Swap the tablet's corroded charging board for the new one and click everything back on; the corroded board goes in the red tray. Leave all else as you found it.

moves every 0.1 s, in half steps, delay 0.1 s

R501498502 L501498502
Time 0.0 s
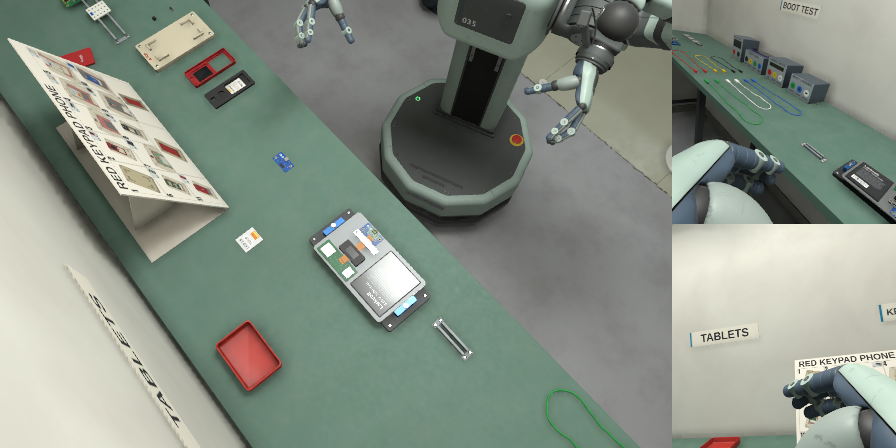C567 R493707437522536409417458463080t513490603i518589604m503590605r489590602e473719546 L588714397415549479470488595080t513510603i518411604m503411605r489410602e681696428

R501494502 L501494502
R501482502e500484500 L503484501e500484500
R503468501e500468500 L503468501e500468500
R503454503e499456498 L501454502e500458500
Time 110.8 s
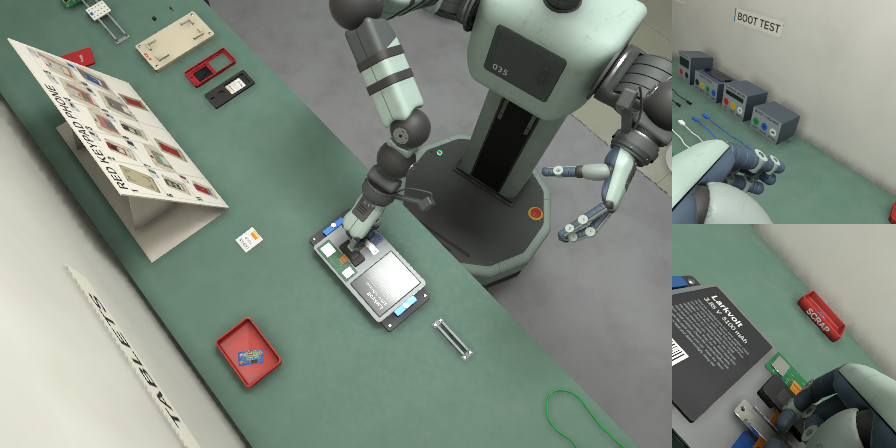C567 R510759352505599491426498433003t514527590i516548592m505538553r492537547e505672424 L578687340413548494487488598080t513510603i518411604m503411605r489410602e674669353

R502530503
hold
R502522503
R502514503
R502506503
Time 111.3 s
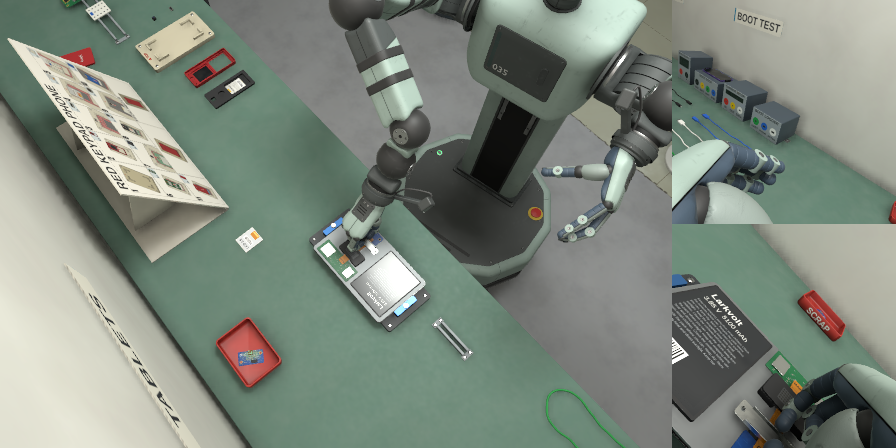C567 R510759353506599491426498433003t514527590i516548592m505538553r492537547e505672424 L577687340413549494487488598080t513510603i518411604m503411605r489410602e674669353

R502498503
hold
hold
hold
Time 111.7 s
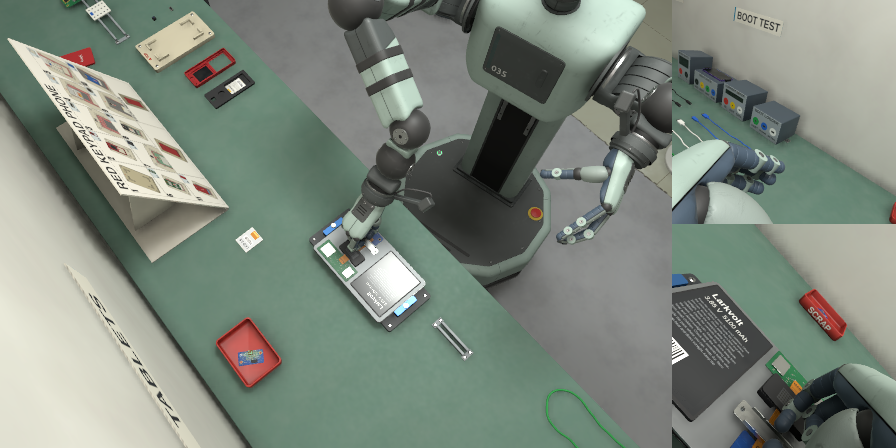C567 R510759353506600492426499433003t514527591i516548593m505538553r492537547e505671425 L577687339413549494486488598080t513510603i518411604m503411605r489410602e674669354

R501500502
Rt502517490i503483488
Rt501506497i501493497
Rt500499500i500501500
hold
Rt500499500
Rt500498500i500502500
R499498503t500496500i500504500
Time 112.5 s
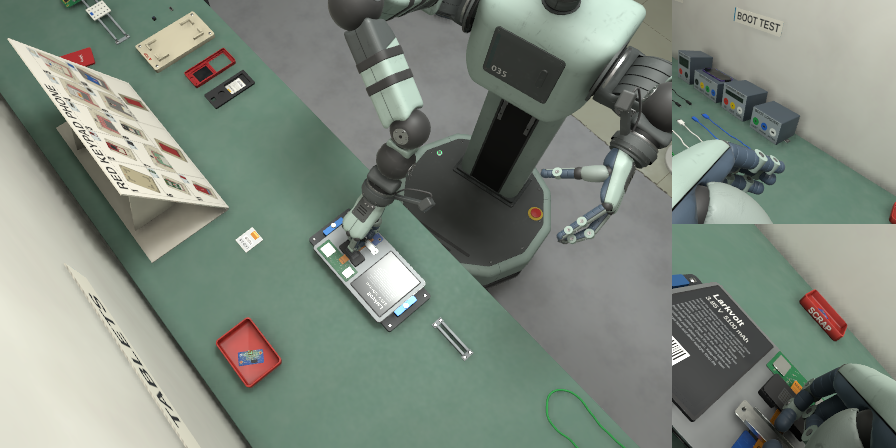C567 R510759352506599492426499433004t514527591i516549593m505538553r492537547e505671425 L577687339413549494486488598080t513510603i518411604m503411605r489410602e674669354

Rt500496500i499506500m500499503r500499502
Rt500498500m500500505r500498505
Rt500500499i499502499m500500505r500498506
Rm500500505r500498506
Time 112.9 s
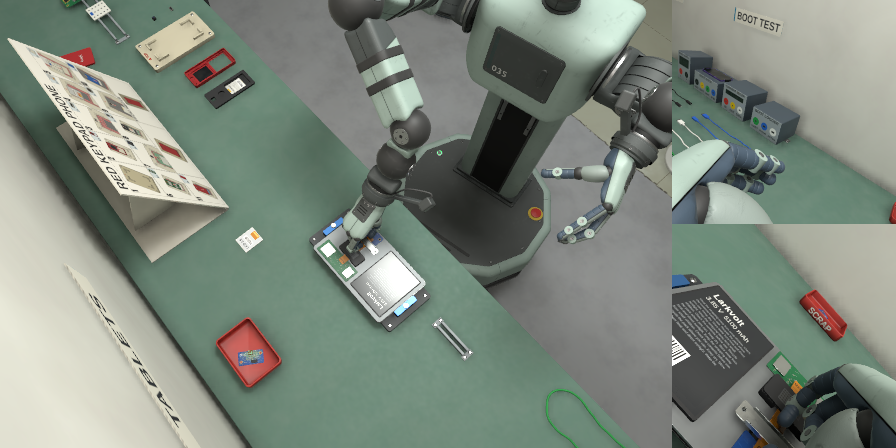C567 R510759353506600492426499433010t514523591i515554593m505537555r492535548e505671425 L577687339413549494486488598080t513510603i518411604m503411605r489410602e674669354

Rm500500504r500499504
R499498503t500501500m500499504r500500503
hold
R499494503r500500501
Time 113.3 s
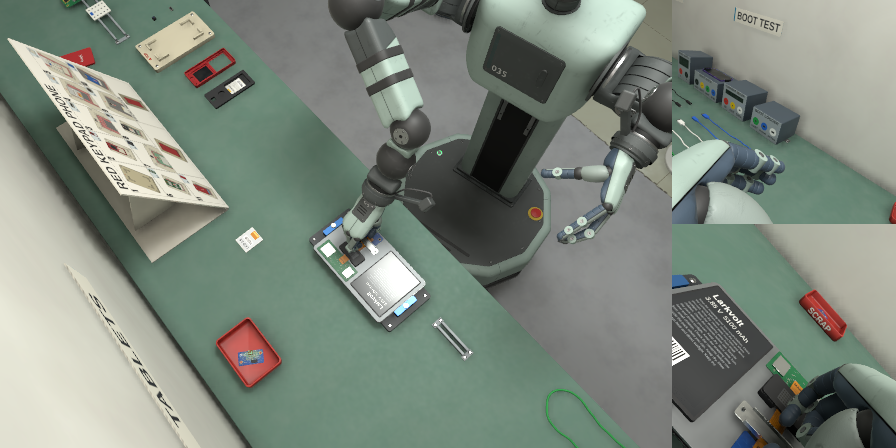C567 R510759353506600492426499433008t514524590i515554592m506537561r492534555e505671425 L577687339413549494487488598080t513510603i518411604m503411605r489410602e674669354

R501478504498498501500
R497462509498496504500
R485450529494490509500
R475448550491482515500
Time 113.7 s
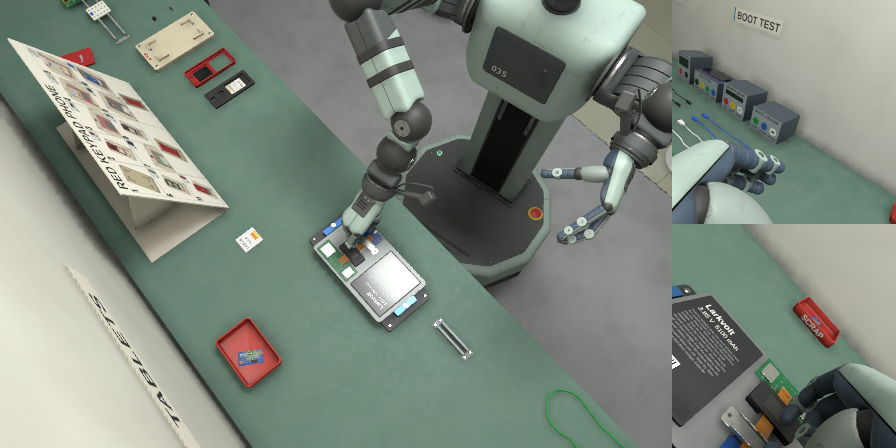C567 R509753354504600491428497431008t514525590i515554592m506536562r492534556e505669427 L577687339413549494487488598080t513510603i518411604m503411605r489410602e674669354

R463452567490476521500
R453460578489474524500e451488604
R453466581486474523500
R454468580487474523500
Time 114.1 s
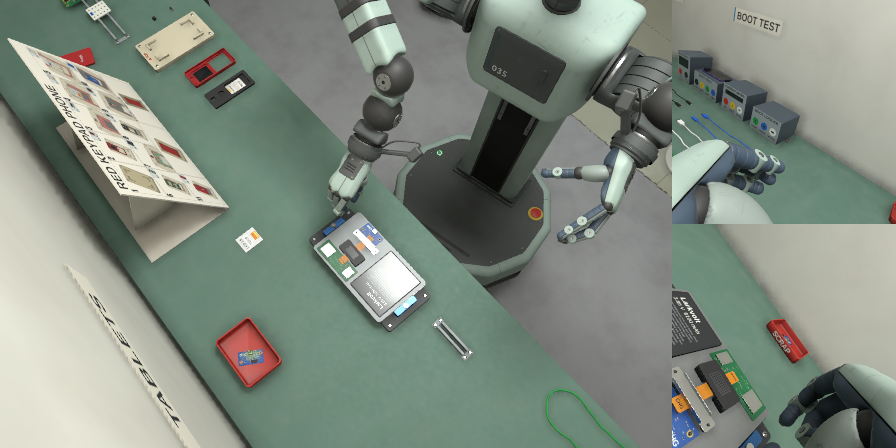C567 R502744365492598484440482422008t514525590i515554592m506536562r492534556e498663445 L577687340413549494487488598080t513510603i518411604m503411605r489410602e674669354

R460470574488476522500
R465474564492480517500
R470478553494486513500
R477482541497492509500
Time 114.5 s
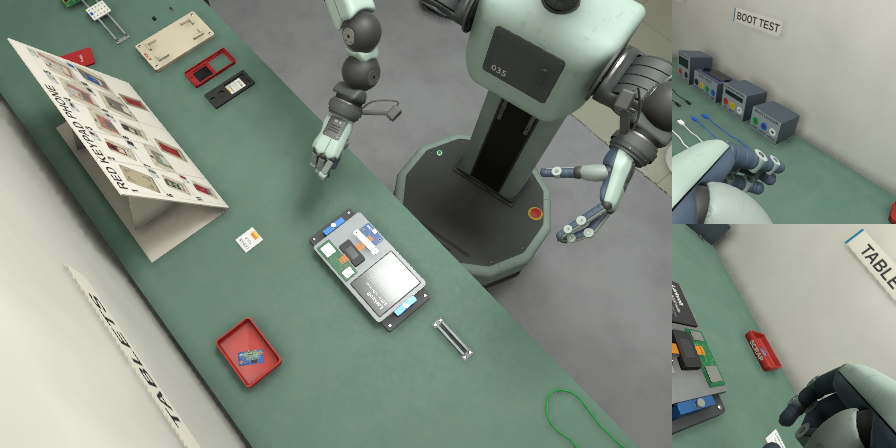C567 R492738380481594473458467415008t514525590i515554592m506536562r492534556e488668473 L577687340413549494487488598080t513510603i518411604m503411605r489410602e674669354

R486490523498496504500
hold
hold
hold
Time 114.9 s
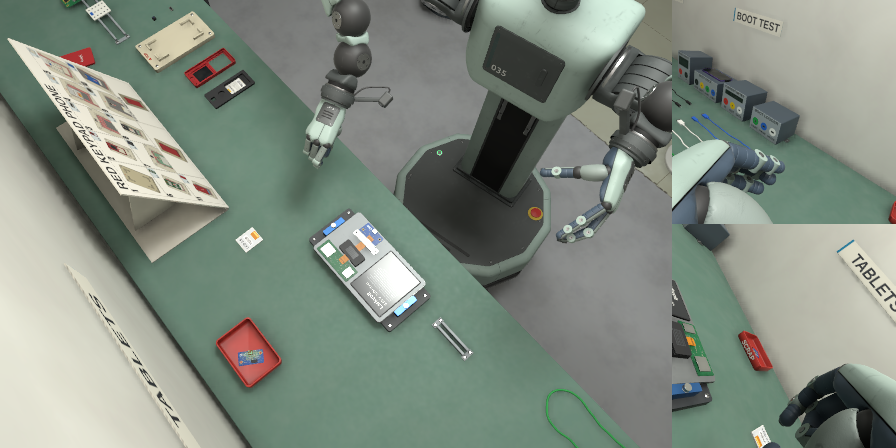C567 R488735386478593470463464414008t514525590i515554592m506536562r492534556e487674484 L577687340413549494487488598080t513510603i518411604m503411605r489410602e674669354

hold
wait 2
R504500502
hold
hold
